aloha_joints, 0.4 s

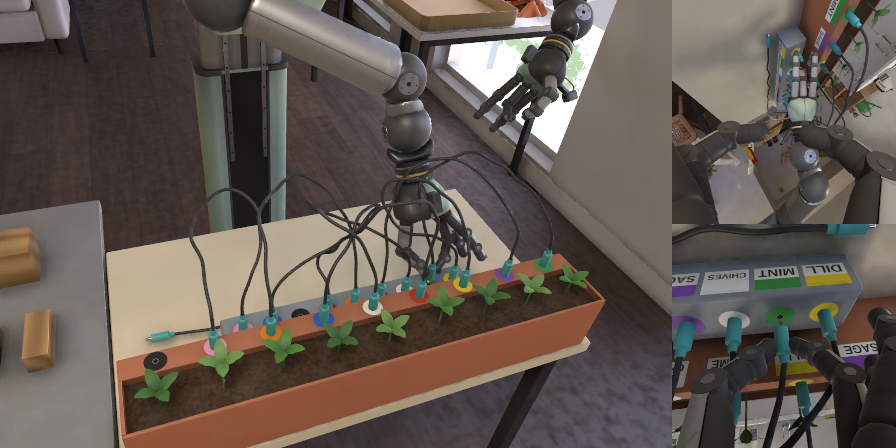R joints 91 -12 -116 65 -55 -17 77, 643 141 97, 50 9 -86, -5 100 8, 7, tips 0 -14 144, 23 78 145, 0 10 146, -23 83 143. L joints 65 101 -79 112 -32 34 -77, 471 392 243, 44 -68 -59, 81 3 58, 24, tips 0 22 129, 23 -102 129, 0 -20 130, -23 -102 129. Torso joints 750. Base. Camera 1162 -278 711, -70 32 -64, 36 93 7
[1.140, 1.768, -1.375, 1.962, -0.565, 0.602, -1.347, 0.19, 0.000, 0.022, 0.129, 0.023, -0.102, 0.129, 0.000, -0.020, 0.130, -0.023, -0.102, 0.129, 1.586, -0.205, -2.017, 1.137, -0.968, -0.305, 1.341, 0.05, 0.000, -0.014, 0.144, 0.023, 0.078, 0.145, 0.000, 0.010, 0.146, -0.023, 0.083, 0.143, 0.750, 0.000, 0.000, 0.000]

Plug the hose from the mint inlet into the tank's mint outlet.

[1.140, 1.767, -1.375, 1.961, -0.566, 0.602, -1.348, 0.19, 0.000, 0.022, 0.129, 0.023, -0.102, 0.129, 0.000, -0.020, 0.130, -0.023, -0.102, 0.129, 1.568, -0.193, -2.028, 1.147, -0.932, -0.333, 1.338, 0.00, 0.000, 0.014, 0.128, 0.023, 0.078, 0.145, 0.000, -0.032, 0.115, -0.023, 0.083, 0.143, 0.750, 0.000, 0.000, 0.000]
